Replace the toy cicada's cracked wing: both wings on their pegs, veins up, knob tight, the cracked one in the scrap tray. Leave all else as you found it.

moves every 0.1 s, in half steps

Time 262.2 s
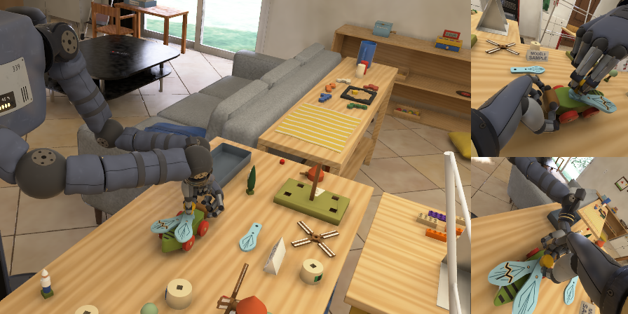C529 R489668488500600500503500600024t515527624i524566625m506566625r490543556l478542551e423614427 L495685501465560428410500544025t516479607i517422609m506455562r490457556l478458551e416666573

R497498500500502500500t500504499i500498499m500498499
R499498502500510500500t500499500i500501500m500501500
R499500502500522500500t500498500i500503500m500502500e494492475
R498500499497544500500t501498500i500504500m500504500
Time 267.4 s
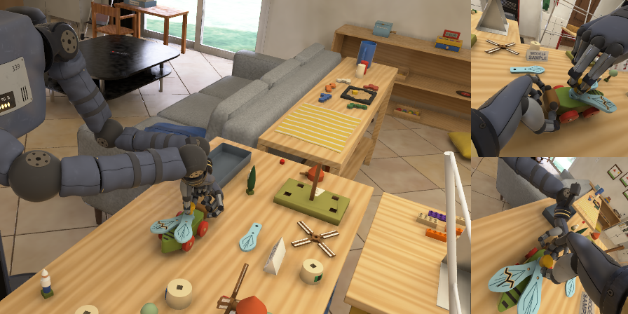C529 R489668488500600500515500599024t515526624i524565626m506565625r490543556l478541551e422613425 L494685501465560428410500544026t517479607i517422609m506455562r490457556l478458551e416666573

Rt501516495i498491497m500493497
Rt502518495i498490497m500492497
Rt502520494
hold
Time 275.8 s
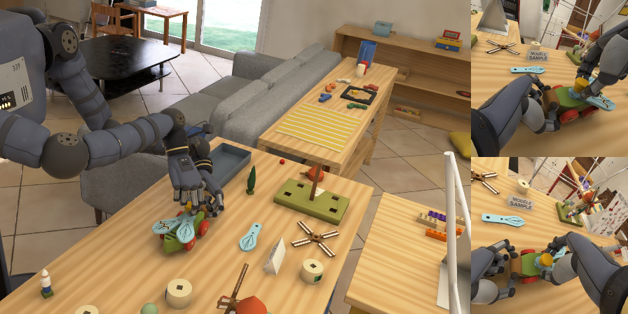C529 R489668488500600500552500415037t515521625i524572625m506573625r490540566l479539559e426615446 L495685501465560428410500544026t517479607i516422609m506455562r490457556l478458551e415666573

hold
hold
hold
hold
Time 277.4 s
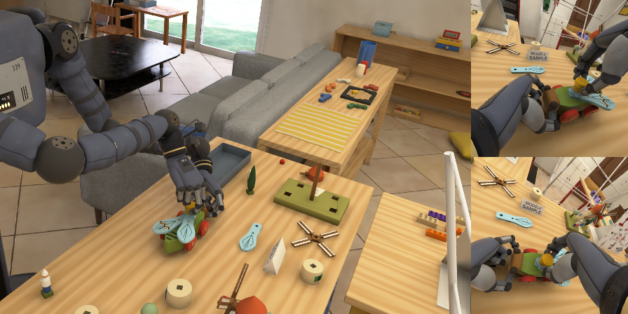C529 R490668488500600500574500433025t516528624i524568625m506567625r490540563l479540556e425613438 L495685501465560428410500544026t518479607i516422608m506455562r490457556l478458551e416666573

R498500499503392500500t501514496l500500498 Lt499484493i503519493
R498500499503390500500t501516495i499493498m500492497r500500497l500500498e476482406
R500500500502388501500t501518495i499492498m500491497l500500498
R500498503500396500500i499491498r500501497l500501498e478480440
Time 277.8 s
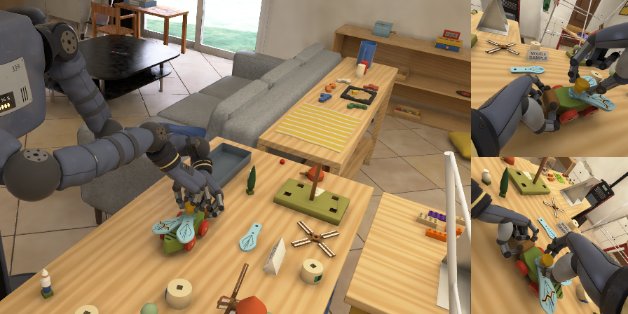C529 R489668488499600499600501509024t516528624i524568625m506566625r490540560l479540554e421610418 L495685501465560428410500544026t517479607i516422608m506455562r490457556l478458551e416666573

R500498503503412500500l500501498e488474463
R499498502503422500500r500501498l500501498
R499498502503426500500
R500498500501428498500
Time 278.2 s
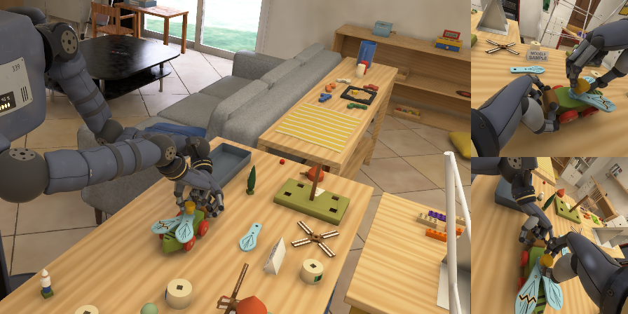C529 R489668488500600500576501565024t516528624i524568625m506566625r491541557l478541552e419607413 L494685501465560428410500544026t516479607i516422608m506455562r490457556l478458551e416666573

R502498501501430498500r499501499l500501499
R500498503500428500500
R499498502500422500500
R499498502503418500500t500519494r500502499
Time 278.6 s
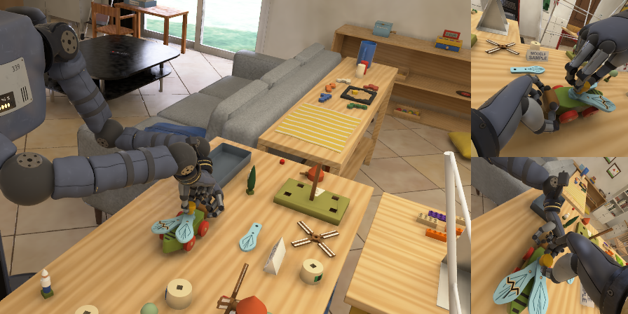C529 R490668488500600499531501595024t516528624i524567625m506566625r490542556l478542551e421612419 L495685501465560428410500544026t516479607i516422608m506455562r490457556l478458551e416666573

R498498503503436500500
R498498503501470498500
R497498500498492499500
hold
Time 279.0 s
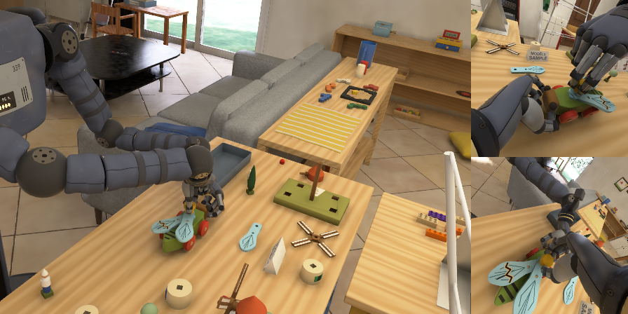C529 R490668488500600501503499600024t515528624i524567625m506566625r490543556l478542551e423613427 L495685501465560428410500544026t516479607i516422608m506455562r490457556l478458551e416666573

hold
R499498502500500500500
hold
hold
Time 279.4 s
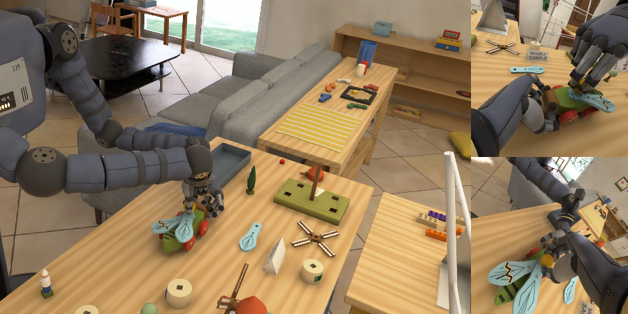C529 R489668488500600500503500600024t515528624i524567625m506566625r490543556l478542551e423613427 L495685501465560428410500544026t516479607i516422608m506455562r490457556l478458551e416666573

Rt501518495i498492498
Rt500508498i499496499m500496498
R499498502500504500500t500499500i501500500m500501500
R499498502500510500500t500499500i501502500m500502500e497494488
R498498499500520500500t500498500i500503500m500503500e494492475
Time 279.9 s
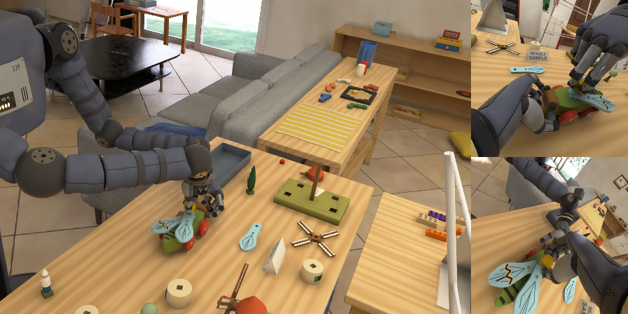C529 R489668488500600500506500600027t514525624i525568625m506567625r490543556l478542551e423613426 L495685501465560428410500544026t516479607i516422608m506455562r490457556l478458551e416666573

R500500497498546499500t501498500i500505500m500504500
R500502497498570499500t501496500m500505500r500498502l500499502
R498500499500576500500i500502500r500499504l500499503
R500498500502574501500r500498507l501498506
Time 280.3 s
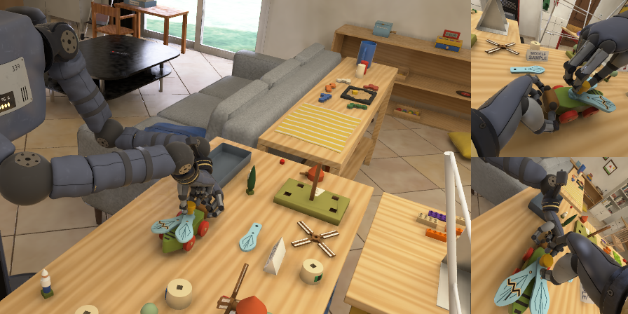C529 R489668488500600499548500587036t515522624i525572625m506572625r490542557l478541552e419610416 L494685501465560428410500544026t516479607i516422608m506455562r490457556l478458551e416666573

R500500500502570501500t500499500i499500500l500499503e495486481
R499502502499572502500r500500504e490522493
R500502500499580502500r500500502l500500502e488558509
R501498498500588500500r500500502e495556524
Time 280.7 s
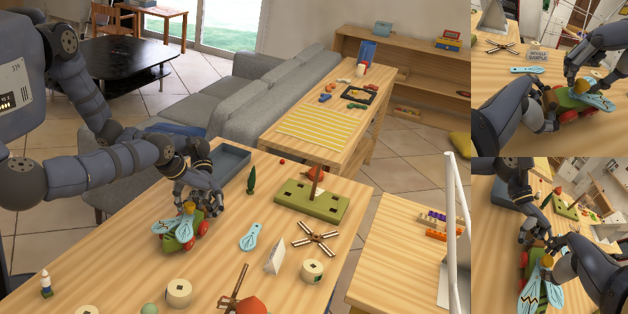C529 R489668488499600500583501556037t515521624i524573625m506573625r490541563l478540555e417613414 L494685501465560428410500544026t516479607i516422608m506455562r490457556l478458551e416666573

R501500498500598500500
R500500500497604500500r500500502l500500502
R502500501497606500500r500499501
R500500500497606500500r500499501e527504586
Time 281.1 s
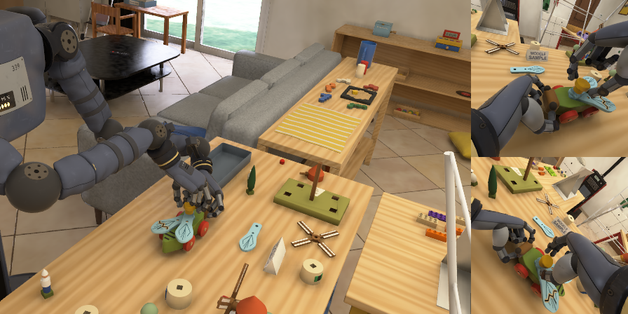C529 R489668488500600501597500477037t515521624i524573625m506573625r490541566l478540559e420620425 L494685501465560428410500544026t516479607i516422608m506455562r490457556l478458551e416666573

R498502499498606503500l501499501e532478593
R498500499498598503500e529464590
R497500500497562500500
hold
